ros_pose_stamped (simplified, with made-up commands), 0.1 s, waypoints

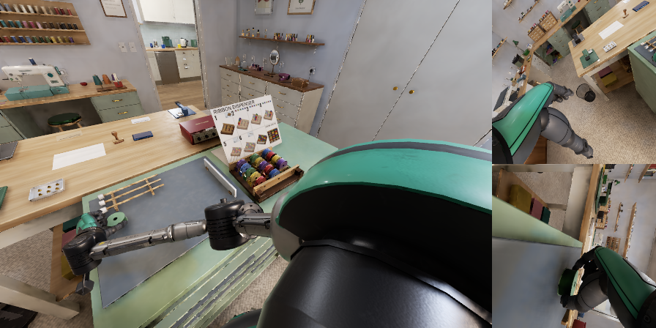R 635 -3 28, 47 -64 -61, 80 60 0, 33, tips 15 12 125, 15 77 125, 7 44 68, -10 40 61, -21 40 55. L 396 451 455, 0 0 -100, -100 0 0, 96, tips 15 12 123, 21 -106 124, 4 -106 125, -13 -107 122, -28 -104 102. Base. Head -48 37. Camera 102 -64 562, 50 -59 -63, -74 -67 4
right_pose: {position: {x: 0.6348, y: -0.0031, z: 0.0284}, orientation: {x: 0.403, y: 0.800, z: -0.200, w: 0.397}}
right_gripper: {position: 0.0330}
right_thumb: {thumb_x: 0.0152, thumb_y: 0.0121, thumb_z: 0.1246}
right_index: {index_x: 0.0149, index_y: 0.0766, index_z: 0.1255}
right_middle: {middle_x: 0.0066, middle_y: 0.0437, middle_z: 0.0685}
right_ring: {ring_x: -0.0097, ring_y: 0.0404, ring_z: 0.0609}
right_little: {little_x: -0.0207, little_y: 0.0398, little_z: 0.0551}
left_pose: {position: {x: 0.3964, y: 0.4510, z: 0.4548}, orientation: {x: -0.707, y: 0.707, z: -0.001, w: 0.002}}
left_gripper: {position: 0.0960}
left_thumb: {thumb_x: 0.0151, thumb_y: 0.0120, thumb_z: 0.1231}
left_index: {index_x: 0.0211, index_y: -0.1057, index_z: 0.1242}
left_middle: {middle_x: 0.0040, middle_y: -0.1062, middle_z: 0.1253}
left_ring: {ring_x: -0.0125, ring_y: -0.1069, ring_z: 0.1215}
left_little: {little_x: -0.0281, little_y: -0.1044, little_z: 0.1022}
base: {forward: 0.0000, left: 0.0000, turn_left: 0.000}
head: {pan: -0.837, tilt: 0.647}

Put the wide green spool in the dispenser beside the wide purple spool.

right_pose: {position: {x: 0.6345, y: -0.0038, z: 0.0448}, orientation: {x: 0.405, y: 0.799, z: -0.197, w: 0.399}}
right_gripper: {position: 0.0181}
right_thumb: {thumb_x: 0.0160, thumb_y: 0.0249, thumb_z: 0.1235}
right_index: {index_x: 0.0160, index_y: 0.0640, index_z: 0.1236}
right_middle: {middle_x: 0.0066, middle_y: 0.0437, middle_z: 0.0650}
right_ring: {ring_x: -0.0097, ring_y: 0.0409, ring_z: 0.0574}
right_little: {little_x: -0.0209, little_y: 0.0403, little_z: 0.0528}
left_pose: {position: {x: 0.3966, y: 0.4513, z: 0.4546}, orientation: {x: -0.708, y: 0.706, z: 0.001, w: 0.001}}
base: {forward: 0.0000, left: 0.0001, turn_left: 0.000}
head: {pan: -0.824, tilt: 0.644}
